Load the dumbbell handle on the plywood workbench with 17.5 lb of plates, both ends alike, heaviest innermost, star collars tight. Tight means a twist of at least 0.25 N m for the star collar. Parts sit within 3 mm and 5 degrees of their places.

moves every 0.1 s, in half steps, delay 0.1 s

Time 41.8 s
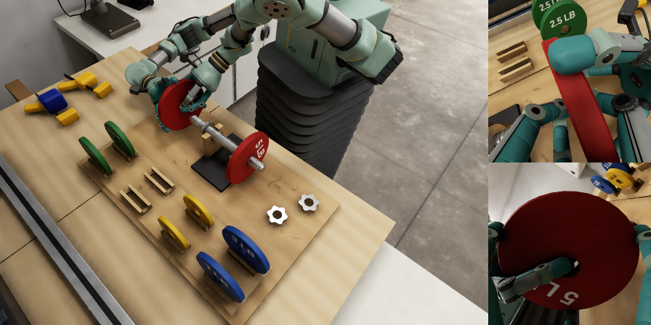C554 R457656420571489430508599493142t500414643i571545644m427544644e452659522 L458654418431560459436476573012t500517645i491498637m501484644e523564404

Rt500525507i460471507m541472507 Lt500523501i535485507m476496501
Lt500520501i543481507m478497502
Rt500527506i459472507m541472507 Lt500507501i540485503m485502501
L509500504t500496501i514497502m491503501
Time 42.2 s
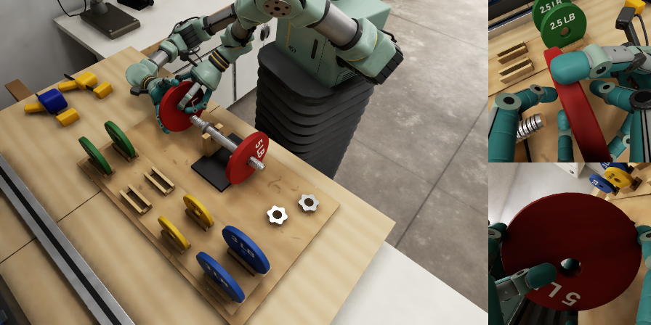C554 R458657420571490430507599493142t500416644i572547644m427547643e452660522 L458653419431560459436476573052t500538646i530480645m480481646e523563404

L521484517t500493501i498504502m495501501
L535466536t500495500i490506502m495502501e514474523
L549446554i492504501m495503501e525458534
L559436562m496504500e534452539
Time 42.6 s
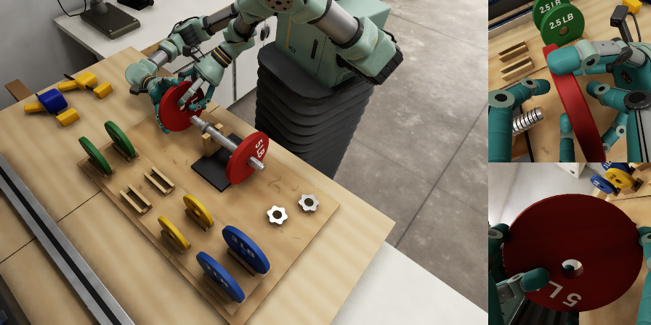C554 R457656420571490430507599493142t500418645i572549643m427549643e452660522 L461650422431560459436476573049t500532647i530483647m475480647e524561406

L562428566m497506500e540450535
R508488497500500500500 L562424559499500497500m498507499e546450529
R515492484505498504500 L559418541498502495500m498508499e556446512
R522498472510496508500 L557414519495504491500m499508499
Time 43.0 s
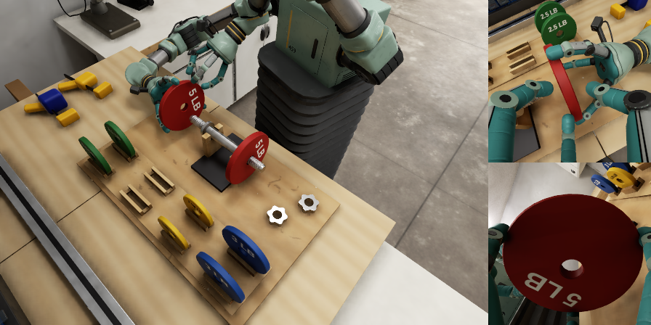C554 R458656420571490430507599493142t500418645i572549643m427549643e452659522 L470638433432561459436477574048t500531647i527484647m471484647e531552414

R527500465511494511500 L549420500493504491500m502500500
R526498467510494513500 L541436495492504493500m503497500
R519496480 L527460498
hold
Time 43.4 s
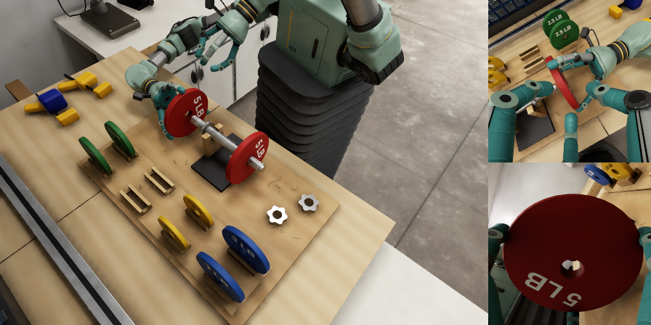C554 R461658414574499433501600499142t500418645i572549643m427549643e451657518 L478625434434562458437483576046t500531647i527484647m472486647e543543413

hold
R502488505500500500500
hold
hold
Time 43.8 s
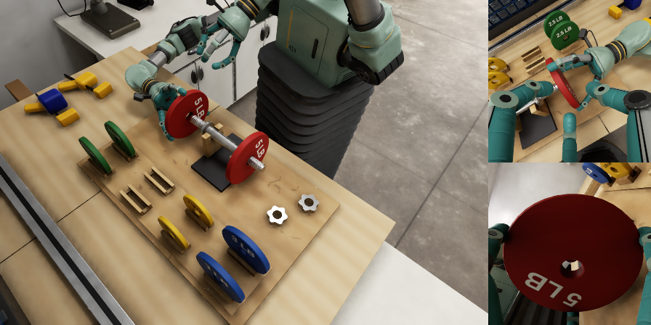C554 R461659414574500433500600500142t500418645i572549643m427549643e451657517 L478624434434562458437484576046t500531647i527484647m473485647e545541413

hold
L508496497
L508498497
hold
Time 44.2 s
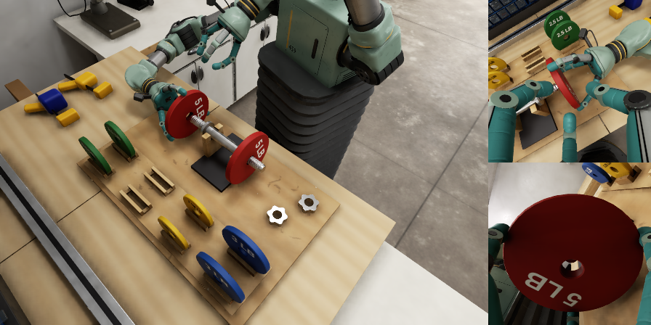C554 R462658414574500433500600500142t500418645i572549643m427549643e451657517 L479624434434562458437484576046t500531647i527484647m473485647e545541413

hold
hold
R506488500 L506496500
hold
R510486497499500497500 L501496496506496500500
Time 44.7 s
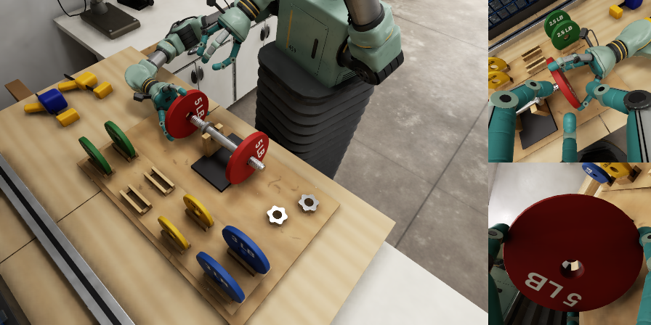C554 R462659414574500433500600500142t500418645i572549643m427549643e451657517 L479625434434562458437484576046t500531647i527484647m473485647e545541412

R510486496495498496500 L494498489519486501500
R512486492496498494500 L482500480532476502500
R515488489495500496500 L473502472542466504500
R516486487 L465502464548462504500
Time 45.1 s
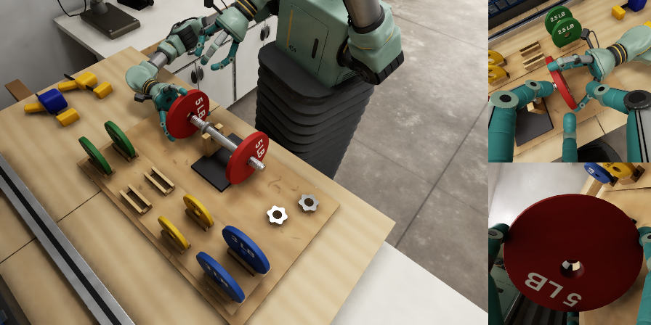C554 R463658413575498433502600499142t500418645i572549643m427549643e451658515 L477625432437567460430475567046t500531647i527484647m473485647e543544405

R520486487498500499500 L458502459550462505500
R517484490 L450498454550462505500
L442496446548462504500
L434496439548460504500
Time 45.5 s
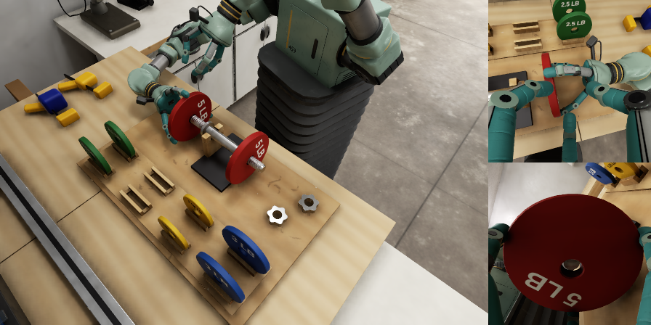C554 R465658411575497433502600498142t500418645i572549643m427549643e452659514 L468626424444576468419457539046t500531647i527484647m473485647e540552391

L429498435548462504500
L427502434550462505500
L432506434550462505500
L435512437550462505500
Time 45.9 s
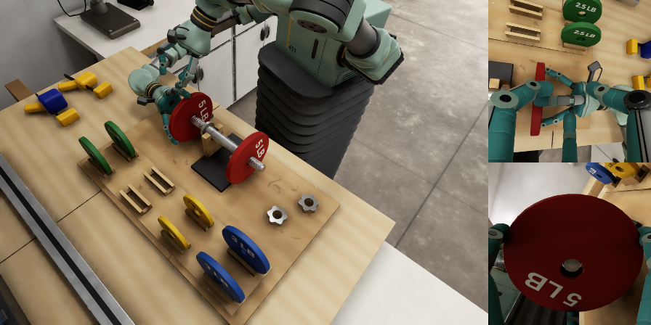C554 R465658411574497433502600498142t500418645i572549643m427549643e452659514 L455627413449584479414449504046t500531647i527484647m473485647e536563378

L440518439547460506500
L442526445547460506500
L444534445547462506500
L445538448550462505500
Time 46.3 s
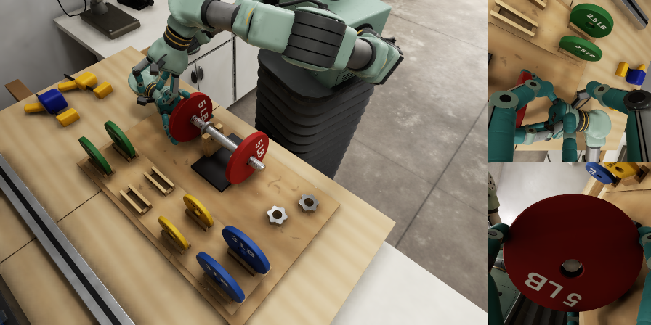C554 R465658411574497433502600498142t500418645i572549643m427549643e452659515 L443631403450586492419451468046t500531647i527484647m473485647e533576370

L447542449550462505500
L450546452550462505500
L453548451547462506500
L457544457545464505500
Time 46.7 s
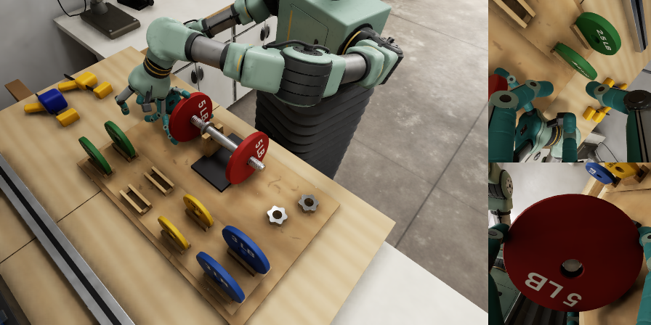C554 R465658411574497433502600498142t500418645i572549643m427549643e452659515 L434638395449586505429461441046t500531647i527484647m473485647e531587365

L463536464537470504500
L476524475527478502500
L490510487514488503500
hold
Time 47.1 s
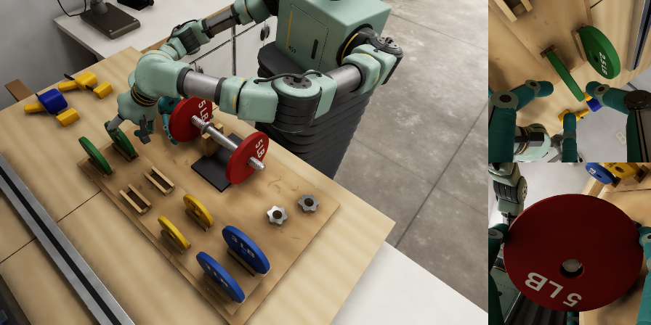C554 R465658411574497433502600498142t500418645i572549643m427549643e452659515 L426646388445582515443477421046t500531647i527484647m473485647e528599363

L506496502
L507496503500500500500
hold
L506496502
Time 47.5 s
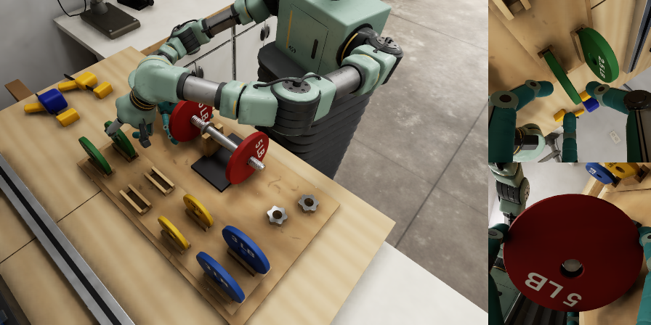C554 R465658411574497433502600498142t500418645i572549643m427549643e452659515 L425646387444581516445478419046t500531647i527484647m473485647e528600362

hold
R513486494 L499506508
R530486480 L485530520
R546486467 L474556533
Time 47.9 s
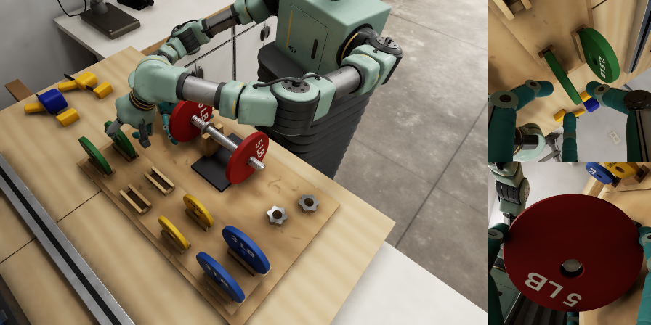C554 R465658411574497433502600498142t500418645i572549643m427549643e452659515 L425646387444581516445479419046t500531647i527484647m473485647e528600363

R554488457 L467576539
R551488460 L468576537t500495500i495503500m504502500
R541488467 L472568532
R530488478 L482546523t500495500m504502500
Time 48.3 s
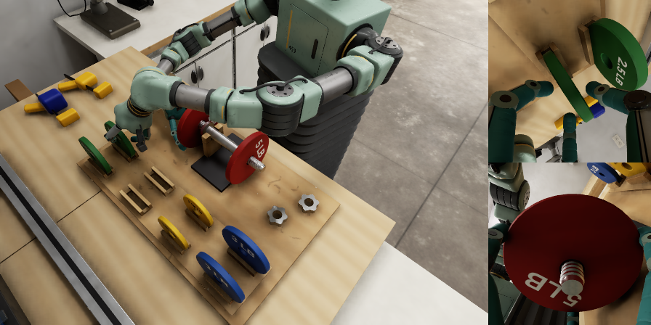C554 R473658403575497433502600498142t500418645i572549643m427549643e453661509 L418660394444581516445479419042t500529647i525485647m474485647e520610370

R519488490 L494522515t500495500i495503500m504503500
Lt500495500i495503500m504503500
Lt500495500i495503500m504503500
Rt500513504i477483508m523484508 Lt500495500i495503500m505502500
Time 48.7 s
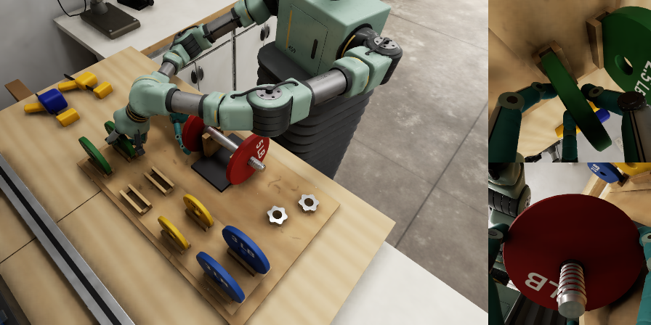C554 R475658401574497433502600498142t500418645i572549643m427549643e453662508 L416665396444581516445479419032t500523647i520488647m478488647e519612372

R507490499t500501500i498498501m502499501 Lt500495500i495503500m505502500
Rt500498500i501500500m499500500 L506496500t500495500i495503500m505502500
Rt500495499i501499499m498498499 Lt500501500i495503500m505503500
Rt500494499i501498500m498497500 Li495503500m505503500
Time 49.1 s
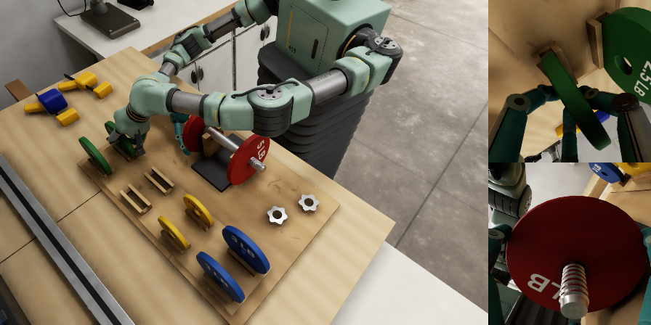C554 R476657401575496433503600497142t500419645i575553641m425554640e453662508 L416665396444581516445479419020t500519647i515491647m484490647e519612372

Rt500490495i504499498m495499497 Li494503500m505503500
R494502510t500487492i510501494m489502493 Li494503499m505503499
R474502528t500490493i511501493m487502492 Li494504499m505503499
R448502550t500511506i502495501m504491506 Li494504499m505503499
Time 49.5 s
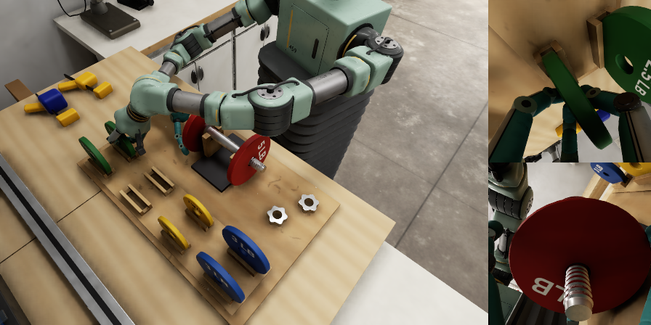C554 R476657401575496434503600497142t500408641i581553638m419552637e453661508 L416665396444581516445479419014t500521647i509494647m489493647e519612372

R428502566502502501500t500514509i504498498m507492507 Lm504503500
R417502577m508493507 Lm504502500
R413502583503500503500t500507503m507496505 Lm504503500
R411502587m512493506 Lt500490496i488507492m511506493
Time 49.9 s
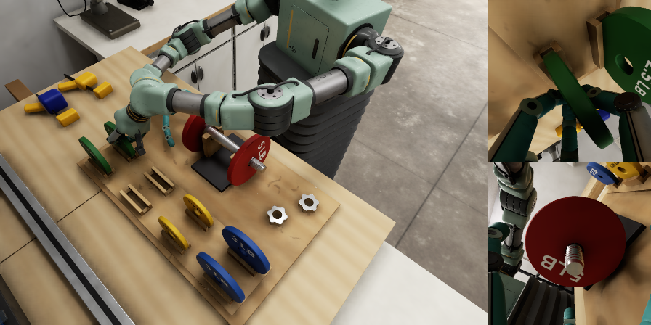C554 R464658411574497433502600498142t500417646i587551635m420546641e452659515 L416665396444581516445479419009t500522647i506497648m492495647e519612372

R411500587503500503500t500500499i493496505m509495505 Lt500479490i476514481m522513482
R419502579t500493497i498498502m502499502 Lt500471483i467518468m531519469
R430500567501500503500t500496498i491495507m503498501 Lt500475485i472513474m529520471
R453498548t500503501i489494508m503498501 Li477510479m525521474
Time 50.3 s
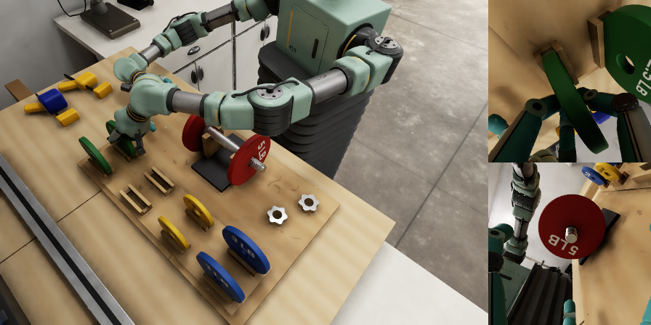C554 R448659427574499433501600499142t500418646i585549636m428541646e450654521 L416665396444581516445479419003t500515644i497505640m499493644e518612372

R478496528t500501501i489494508 Li484508485m520520478
Rt500500501i490494507 Lt500479488
Rt500499500i491495504
Rt500501500i497498502
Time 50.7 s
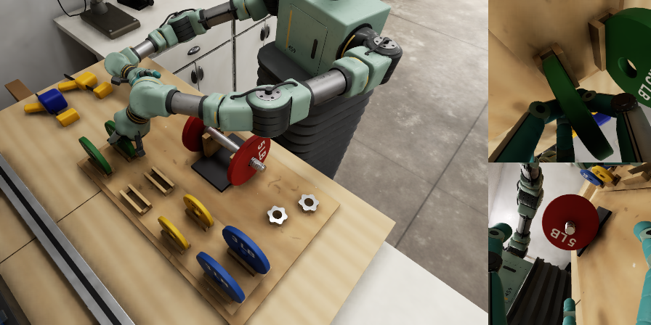C554 R441659433574499433500600499142t500417646i574543645m431540647e449651522 L416666396445582516445479419006t500514644i491506637m504493642e519613372

Rt500504500i497498501
Rt500507502i488493504m511494503 Lt500479487i483508484
Rt500518505i473484506m525485505 Lm519521477
R507494499t500501500i500500499m499501500
